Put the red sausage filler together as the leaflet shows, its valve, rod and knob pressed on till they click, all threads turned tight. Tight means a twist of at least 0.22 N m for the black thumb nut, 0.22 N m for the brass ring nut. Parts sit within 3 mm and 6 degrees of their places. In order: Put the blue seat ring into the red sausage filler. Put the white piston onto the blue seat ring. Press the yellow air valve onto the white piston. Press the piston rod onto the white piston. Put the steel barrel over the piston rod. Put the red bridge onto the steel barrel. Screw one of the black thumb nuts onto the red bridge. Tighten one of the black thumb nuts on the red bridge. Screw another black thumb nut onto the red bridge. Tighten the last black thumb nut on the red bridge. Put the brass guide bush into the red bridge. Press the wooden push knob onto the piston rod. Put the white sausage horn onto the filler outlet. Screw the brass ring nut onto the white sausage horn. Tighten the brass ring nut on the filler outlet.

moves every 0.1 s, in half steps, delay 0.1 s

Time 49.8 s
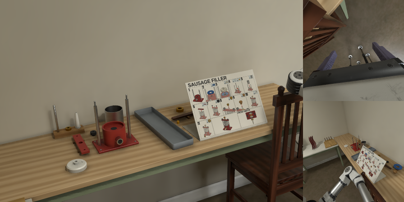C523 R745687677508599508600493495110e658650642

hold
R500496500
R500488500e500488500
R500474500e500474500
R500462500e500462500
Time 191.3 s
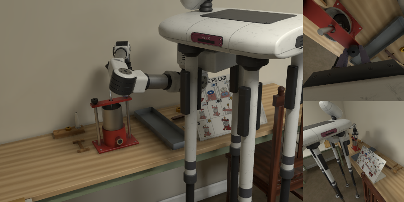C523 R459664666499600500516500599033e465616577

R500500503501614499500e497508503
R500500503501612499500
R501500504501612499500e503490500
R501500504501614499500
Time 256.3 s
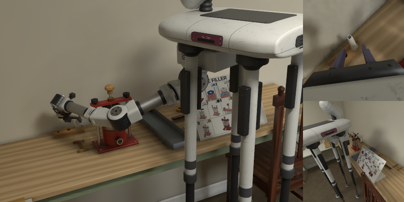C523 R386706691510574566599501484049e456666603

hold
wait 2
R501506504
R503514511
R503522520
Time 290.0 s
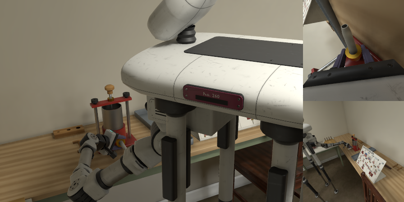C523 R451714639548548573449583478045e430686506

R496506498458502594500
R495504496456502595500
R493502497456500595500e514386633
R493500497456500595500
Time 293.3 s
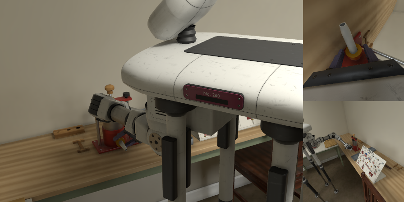C523 R449714639426565519433432470060e442636564

R509504503543500401500
R509502503545500400500e426580341
R510500505545500400500e453606345
R509498503545500400500e481620360
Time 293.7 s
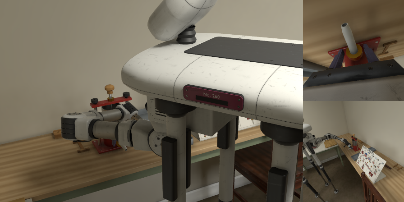C523 R450715639481588543409501459060e422645534

R508496505544500403500e510634382
R505494504544500403500e541654405
R503494505541500412500
R502494503535498425500
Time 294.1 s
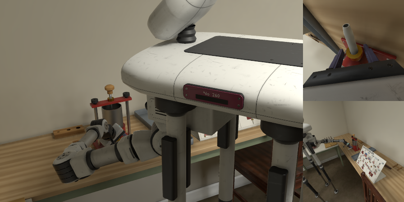C523 R451714639536564567433569470060e423671510

R503496501524498449473
R502500499513500475500
hold
R503500501
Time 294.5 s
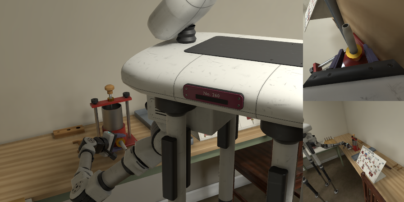C523 R451713640554534577464592484053e434691505

hold
hold
R503500501495500510500
R503502501484500534500
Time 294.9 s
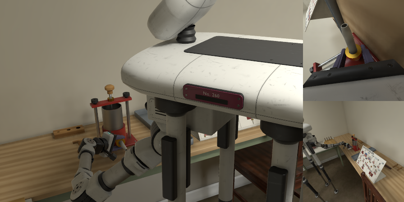C523 R451714639554534577464592484045e434691505

R500504500473500558500
R499506498465502575500e425348546
R498508497460502585500
R496508498457502592500e473348603
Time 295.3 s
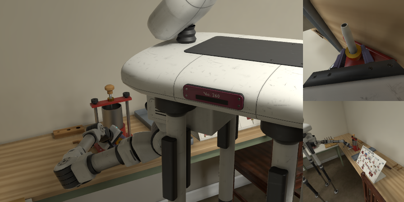C523 R450714639531568567429563469045e422671509

R495506496456502595500e505370625
R493504497456500595500
R493502497455500596500
R493500497455500596500
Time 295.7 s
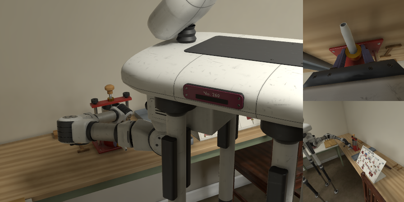C523 R450715639484588545409504460045e421643533

R493498497456500597500
R493496497456500597500e619496637
R494494499459500591500
R497492499466500577500
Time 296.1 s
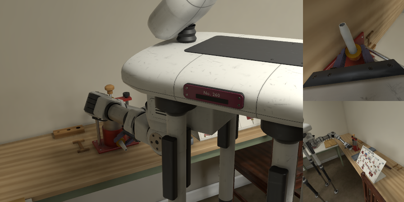C523 R448714639427566520432434469045e442633564

R500494500475500557500
R500494500486500530500
hold
hold
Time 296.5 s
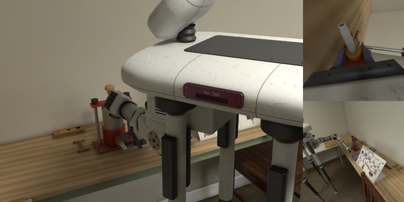C523 R448713639406534511465408483045e458638576

R500500500500500500500
hold
hold
hold
R500500500500500500515
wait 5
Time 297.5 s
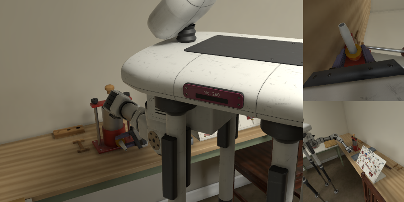C523 R448713639406534511465408483055e459638576

R500500500501500494500
R503500501510500475500
R503502501522500450500
R504506502533500426500
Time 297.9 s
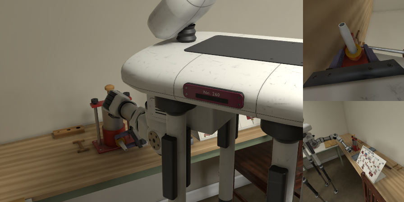C523 R448713639409540512459411481060e456637575

R504508502540500410500e380482392
R507506503542500402500e375508364
R508506502543500401500
R509502503545500400500
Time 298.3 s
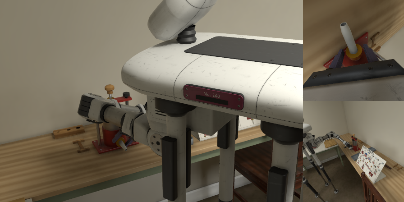C523 R449714639438574525423447465060e434633555

R510502505545500400500
R509498506545500400500e459610351
R509496503543500401500e487630368
R507496503544500405500e517648389
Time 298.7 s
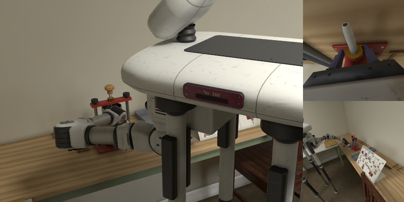C523 R450715639496586550410519460060e419648524

R505494504544500410500
R503494505539500420500
R502496503531500433473
R503498501519500459500
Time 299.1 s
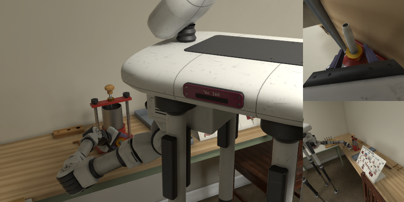C523 R451714640547549573449583477060e426679507

R502500499508500483500
hold
R503498501
hold
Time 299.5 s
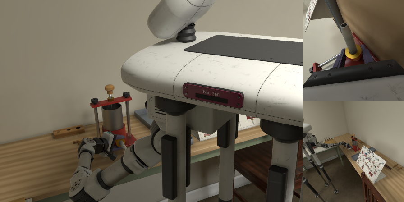C523 R451714640555534576465592485045e433689505

R503498501499500503500
R502500499490500521500
R500502500480500544500
R499506498472500563500e427364530
R499506498467500574500
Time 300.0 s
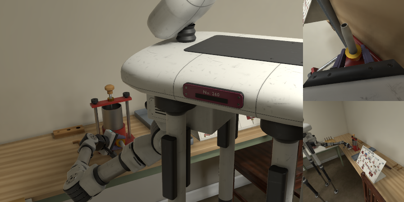C523 R451714640551543575455587481045e427680506

R498506497462502581500e458334582
R496506498457502589500
R495504496456500595500
R493502497456500595500e545400647
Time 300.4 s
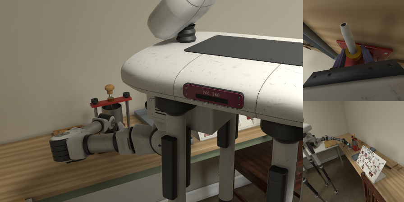C523 R450715640510582557415537462045e418648522

R493500497456500595500
R493498497456500595500
R493496497456500597500
R494494499456500597500
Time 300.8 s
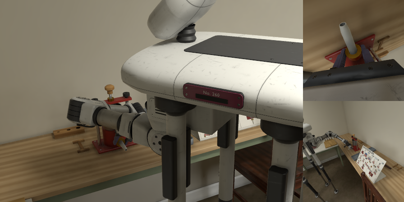C523 R449715639458584534412472461045e432631552

R497492499460500590500
R500492500467500574500e603540579
R500492500478500550500
R503494501489500524500
